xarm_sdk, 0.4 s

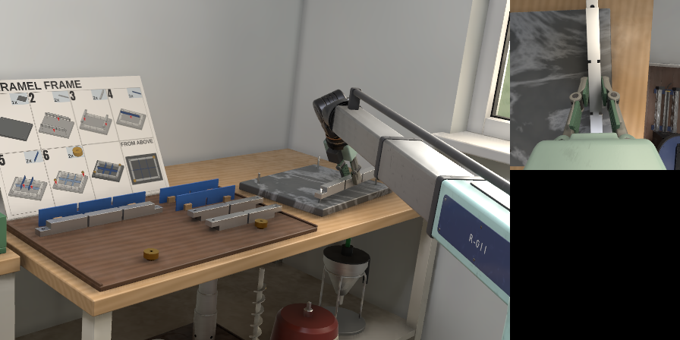R 855 -624 68, 7 -58 -82, -99 -11 0, 20. Base. Camera -156 777 521, 67 -70 -26, -70 -71 9
arm.set_servo_cartesian([854.9, -623.9, 68.3, -179.9, -35.4, -83.5])
arm.set_gripper_position(176)
base.move(0.0, 0.0, 0.0)

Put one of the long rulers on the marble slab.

arm.set_servo_cartesian([854.0, -624.1, 55.3, -180.0, -34.9, -83.7])
arm.set_gripper_position(0)
base.move(0.0, 0.1, 0.0)
